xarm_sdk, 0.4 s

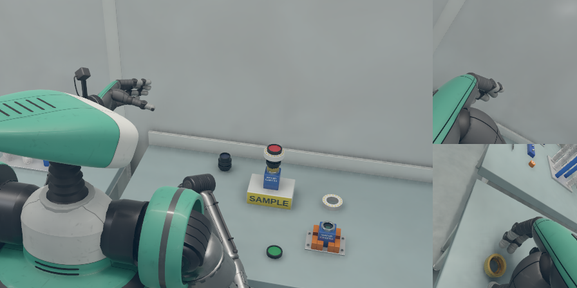R 352 -76 30, -1 -2 -100, 26 97 -2, 50, tips 15 15 124, 24 79 125, 6 80 125, -10 40 66, -21 39 60. L 483 -13 374, 38 -90 -20, -92 -38 -1, 96, tips 15 12 123, 21 -106 124, 4 -106 125, -13 -107 122, -28 -104 102. Base. Camera -754 -450 1126, 81 17 -57, 21 -98 1
right.set_servo_cartesian([351.5, -76.5, 30.4, -178.9, -0.4, 165.1])
right.set_gripper_position(443)
right.move_thumb(15.0, 14.5, 124.3)
right.move_index(23.6, 79.4, 125.4)
right.move_middle(6.0, 79.5, 125.3)
right.move_ring(-9.7, 40.3, 66.3)
right.move_little(-21.3, 38.9, 59.7)
left.set_servo_cartesian([483.1, -13.2, 374.0, -178.5, -78.3, -69.0])
left.set_gripper_position(850)
left.move_thumb(15.0, 12.0, 123.1)
left.move_index(21.1, -105.6, 124.2)
left.move_middle(4.0, -106.2, 125.3)
left.move_ring(-12.6, -106.9, 121.5)
left.move_little(-28.1, -104.4, 102.2)
base.move(0.0, 0.0, 0.0)

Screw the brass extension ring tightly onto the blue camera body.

right.set_servo_cartesian([350.5, -75.0, 18.4, -179.0, -0.3, 165.1])
right.set_gripper_position(293)
right.move_thumb(15.0, 21.7, 124.4)
right.move_index(23.6, 70.2, 125.5)
right.move_middle(6.0, 70.4, 125.4)
right.move_ring(-10.7, 40.3, 66.3)
right.move_little(-21.0, 38.8, 59.0)
left.set_servo_cartesian([482.7, -13.4, 374.1, -178.4, -78.3, -69.1])
base.move(0.2, 0.0, 0.0)
